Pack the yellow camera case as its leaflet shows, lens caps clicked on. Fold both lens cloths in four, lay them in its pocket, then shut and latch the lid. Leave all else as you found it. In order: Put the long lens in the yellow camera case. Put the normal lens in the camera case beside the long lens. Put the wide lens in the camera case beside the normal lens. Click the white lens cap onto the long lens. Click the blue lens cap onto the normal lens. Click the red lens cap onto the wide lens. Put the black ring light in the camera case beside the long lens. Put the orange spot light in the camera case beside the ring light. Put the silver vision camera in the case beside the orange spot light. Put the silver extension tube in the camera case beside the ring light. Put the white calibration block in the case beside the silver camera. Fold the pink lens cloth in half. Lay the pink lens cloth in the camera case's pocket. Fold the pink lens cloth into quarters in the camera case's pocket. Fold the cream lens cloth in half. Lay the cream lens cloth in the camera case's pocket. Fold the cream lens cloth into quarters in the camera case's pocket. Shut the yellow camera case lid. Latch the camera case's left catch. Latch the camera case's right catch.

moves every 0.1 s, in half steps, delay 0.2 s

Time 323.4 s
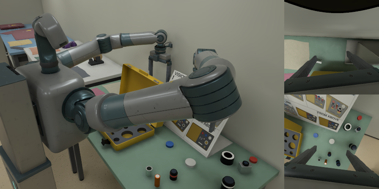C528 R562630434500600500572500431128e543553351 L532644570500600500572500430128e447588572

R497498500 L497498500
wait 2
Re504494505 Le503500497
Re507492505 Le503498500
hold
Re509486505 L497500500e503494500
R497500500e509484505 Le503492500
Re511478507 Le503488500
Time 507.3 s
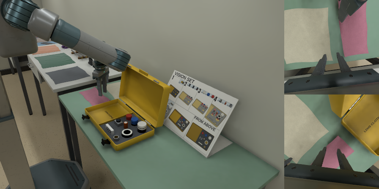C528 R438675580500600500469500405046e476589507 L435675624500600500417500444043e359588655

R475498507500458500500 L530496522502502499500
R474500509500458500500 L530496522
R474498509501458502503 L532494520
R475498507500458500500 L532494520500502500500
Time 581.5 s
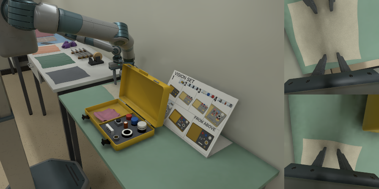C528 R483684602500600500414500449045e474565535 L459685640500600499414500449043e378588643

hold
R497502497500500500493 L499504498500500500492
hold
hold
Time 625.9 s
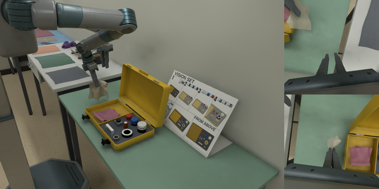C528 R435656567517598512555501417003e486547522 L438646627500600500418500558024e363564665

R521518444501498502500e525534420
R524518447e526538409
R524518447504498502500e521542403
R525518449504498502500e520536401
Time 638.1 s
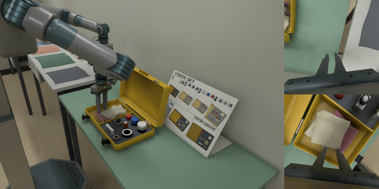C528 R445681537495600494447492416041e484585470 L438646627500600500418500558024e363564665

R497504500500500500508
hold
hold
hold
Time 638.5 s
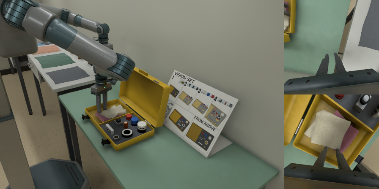C528 R445682537496600494447492415039e484585470 L438646627500600500418500558024e363564665

hold
R499502498498500501496
R497502497
R496500495498500501495
R495500494
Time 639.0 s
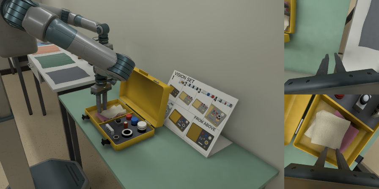C528 R445682537496600494447492416035e483585470 L438646627500600500418500558024e363564665

R494500492497500503497
R494502492
R494502492497500503495
R494500492497500503500
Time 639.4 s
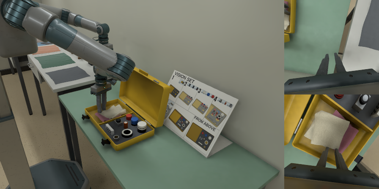C528 R445682536495600493447491416028e484585470 L438646627500600500418500558024e363564665

R494500492495500504497
R495500491
R497502493494500502495
R497502493494500502500
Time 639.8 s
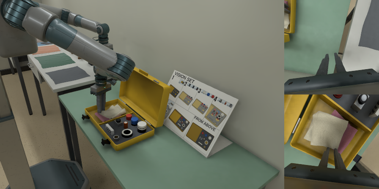C528 R444682535494599491447489416020e484585470 L438646627500600500418500558024e363564665

R495500494493500503497
R494500492494500505500
hold
R495502494497500503500
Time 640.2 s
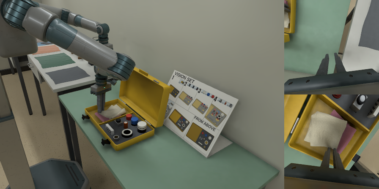C528 R444682534492599488447486416012e484585471 L438646627500600500418500558024e363564665

hold
R497502497
R497502497498500501500
hold
hold
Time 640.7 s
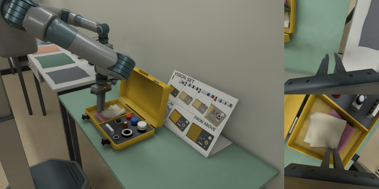C528 R444682534491599487448484416012e484585472 L438646627500600500418500558024e363564665

hold
R497496497
R497490497
R499478498
R500464500500500500513
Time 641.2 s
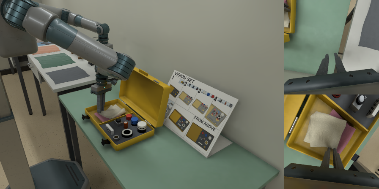C528 R443682534491599486448483416012e484585472 L438646627500600500418500558024e363564665

R504450502503496497500
R508442504505492496523
R518436506509486495500
R523436507511482494521
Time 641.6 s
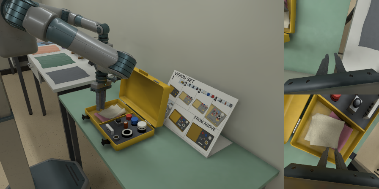C528 R444675534492599487449485415046e485581471 L438646627500600500418500558024e363564665

R529436507515480493500
R529438507515478493513
R528444509515480493500
R523450507512482493505
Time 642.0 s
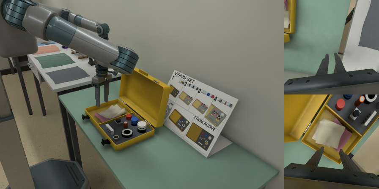C528 R448665535496600494457492410080e488575467 L438646627500600500418500558024e363564665

R518462506509486495500
R511472504
R505484503503496497500
R501492502502498499500
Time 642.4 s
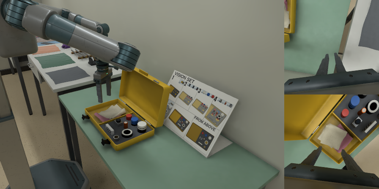C528 R452659536499600499465499406085e489571464 L438646627500600500418500558024e363564665

hold
hold
hold
B498498500
B491492500
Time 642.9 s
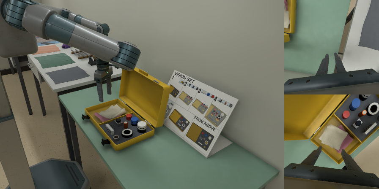C528 R452658536500600500466500406085e489570463 L438646627500600500418500558024e363564665

B481484500
R497496493 B471476500
B462469500
B455463500
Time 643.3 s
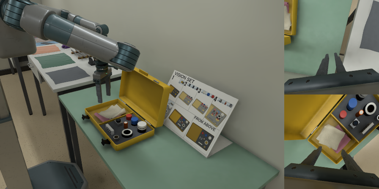C528 R450658529500600499466499406085e487570454 L436647619500600499418500558024e361564656

B451460501
B450458501
B451459500
B454461500
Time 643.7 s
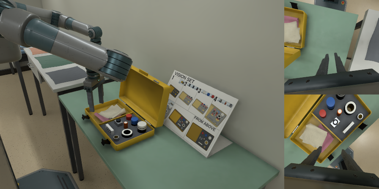C528 R444658502500600500466500406085e481570429 L429646593500600500418500557024e355564631

B459465500
B465471500
B473478500
B483486500
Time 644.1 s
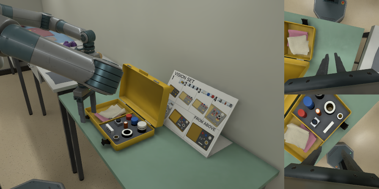C528 R439658481500600500466500406085e477570411 L425646572500600500418500557024e351564612

hold
hold
R499498506 B500500500
R504492505500496500500
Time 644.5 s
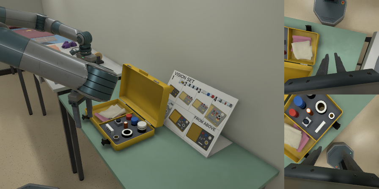C528 R438658474500600500466500406085e475570402 L423646565500600500418500557024e348564603

R508482504502494499503
R520468515502488499500
R534456529500482500504
R548444546500476500500
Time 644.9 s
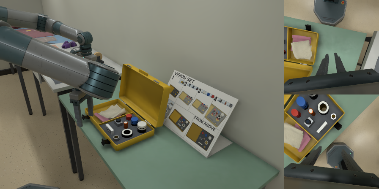C528 R438657475500600500468500405088e475569401 L423646565500600500418500558024e348564603

R560432557500470500500
R565422563500466500500
R569416565500464500505
R570414564500464500500
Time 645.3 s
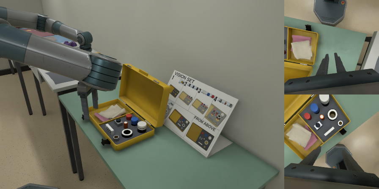C528 R448647483500600500483500401090e478561406 L423647565500600500418500557024e348564602

R570414564500464500500
R571416566500462500500
R571416566500462500505
R573418567502462499500e508444551
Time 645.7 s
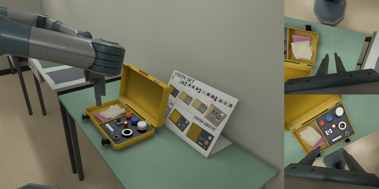C528 R457635492500600500500500400095e480555411 L423646565500600500418500557024e348564602

R574420566502462499500
R577424566502464499500
R580428569500464500500
R582432570500466500500
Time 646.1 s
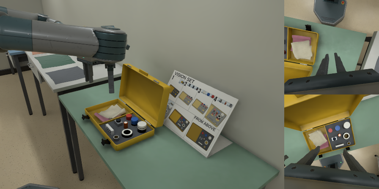C528 R471622504500600500523500403100e481544420 L423646565500600500418500557024e348564602

R584436571502466499503
R587440571502466499500
R589446572500466497500
R592458572500470497500
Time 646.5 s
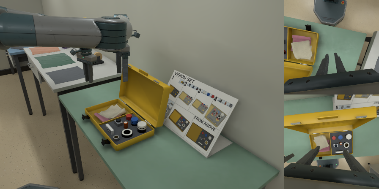C528 R484612515499600500541500409103e481539430 L423646565500600500418500557024e348564602

R592472569500474497500
R587488563500480497500
R575502555
R558508540500492497500
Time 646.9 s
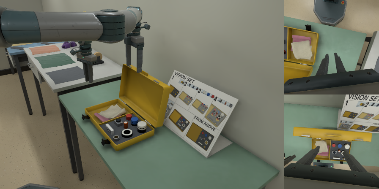C528 R497607525499600499553500415103e479536440 L423646565500600500418500557024e348564602

R540510527
hold
R509504505
R503500500502500499500
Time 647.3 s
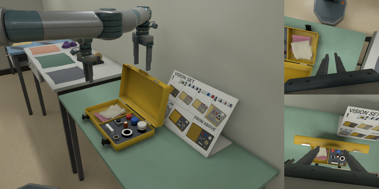C528 R507608532499600499557500418103e475537453 L423646565500600500418500557024e348564603

hold
hold
hold
R497498497
hold
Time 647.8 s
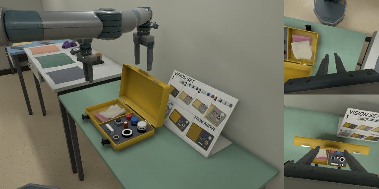C528 R507608532500600500557500418103e475537453 L423646565500600500418500557024e348564603

R497500497
R497502497498500501500
R497508497498500504500
R496512495495500507496
R496518495494500508500
R495520494493500511500
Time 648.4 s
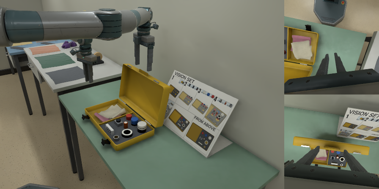C528 R507609532499600499557500418103e474538454 L423646565500600500418500557024e348564603

R495524494495500509500
R495524494494500508496
R496522495
R496520495
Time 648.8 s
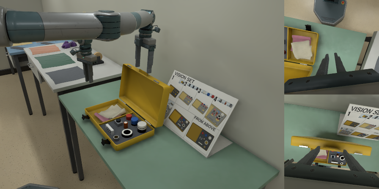C528 R507613532493600496557500418095e472540458 L423646565500600500418500557024e348564603

R497514497
R497510497
hold
hold
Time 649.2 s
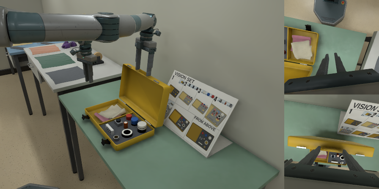C528 R507616531492599494557500418095e472542460 L423646565500600500418500557024e348564603

hold
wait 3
R496496495
hold
hold
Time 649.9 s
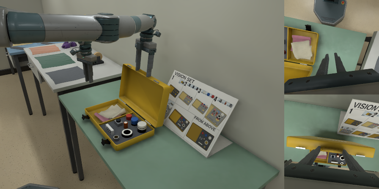C528 R507616531492599494557500418095e471542460 L423646565500600500418500557024e348564603

hold
R497498497500500500496
hold
R497498497500500500496
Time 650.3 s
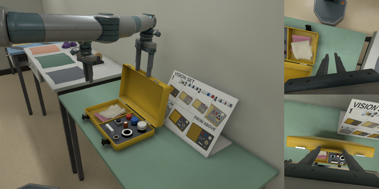C528 R507616531492599494557500418095e472542460 L423646565500600500418500557024e348564603

hold
R497498497500500500496
hold
R497498497500500500496
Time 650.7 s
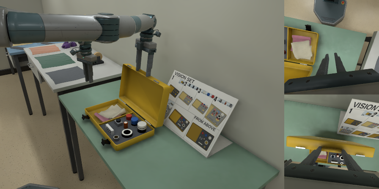C528 R507616531492599494557500418083e472542460 L423646565500600500418500557024e348564603

hold
R498498494500500500496
hold
hold
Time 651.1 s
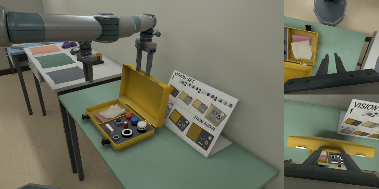C528 R507616531492599494557500418080e472542460 L423646565500600500418500557024e348564603

hold
R494496492502500499500
R490496490
R483494485
R474492480502500499500
R466490474503500497500
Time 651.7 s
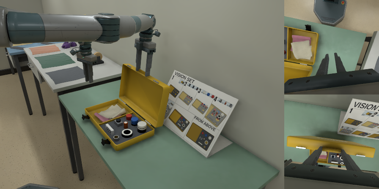C528 R506616531493600494557500418080e472542458 L423646565500600500418500557024e348564603

R456490469505500496500
R454490465505498496500
R450492464505498496500
R450494464503500495500
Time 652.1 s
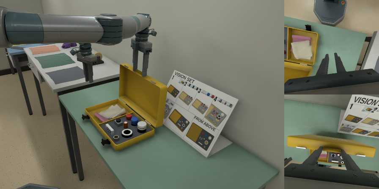C528 R502615528495600496557500418080e475541451 L423646565500600500418500557024e348564603

R450496464
R450498464502500496500
R450500464503500497500
R450502464503500495500
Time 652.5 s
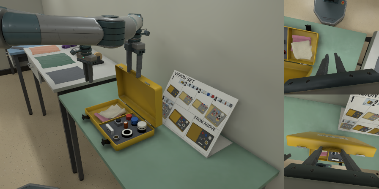C528 R493615522498600499558500418080e479541438 L423646565500600500418500557024e348564603

R451504465503500495500
R451506465503500495500
R451508465503500495500
R451510465503500495500e505500468
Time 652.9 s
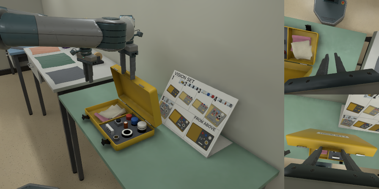C528 R487616517501600501558500418080e480541432 L423646565500600500418500557024e348564603

R451512465503500495500
R454514465
R454516465503500497500
R455518467503500495500
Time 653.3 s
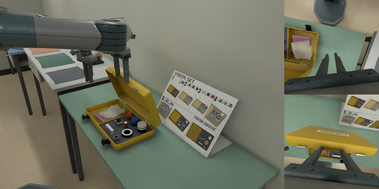C528 R479618512505600504558500418080e481542425 L423646565500600500418500557024e348564603

R455518467
R460518470502500496500
R464516475503500497500
R474512480
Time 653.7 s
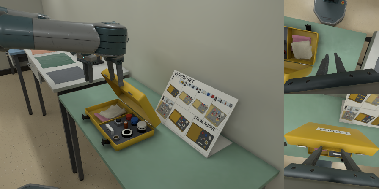C528 R473622507508600506558500418080e482544420 L423646565500600500418500557024e348564603

R480508485
hold
hold
hold
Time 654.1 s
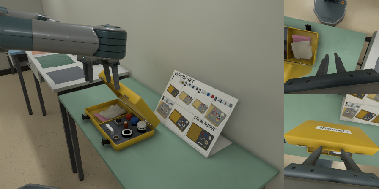C528 R470624505509599506558500418080e481545418 L423646565500600500418500557024e348564603

hold
R493498495
R489502493500500500500
R484506490
R477510488
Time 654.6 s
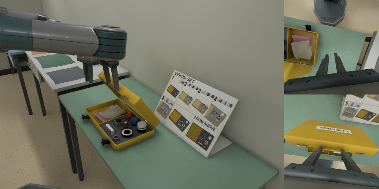C528 R469624505509599507558500418080e481545418 L423646565500600500418500557024e348564603

R470516483502500499500
R465522479503500497500
R463528476502500496500
R463530476502500496500
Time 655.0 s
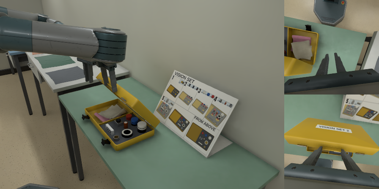C528 R465627502510599507558500418080e481547416 L423646565500600500418500557024e348564603

R463532476
R464532478503500497500
R465534479502500496500
R465536479502500496500
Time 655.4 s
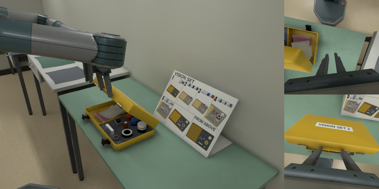C528 R461632499512599509558500418080e481550415 L423646565500600500418500557024e348564603

R465538479502500496500
R466538481
R468540480500500497500
R469540481500500497500
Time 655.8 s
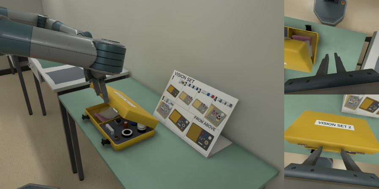C528 R456638496514598510558500418080e480554413 L423646565500600500418500557024e348564603

R470544483500500497500
R472544484500500497500
R473544486500500497500
R476544486500500497500
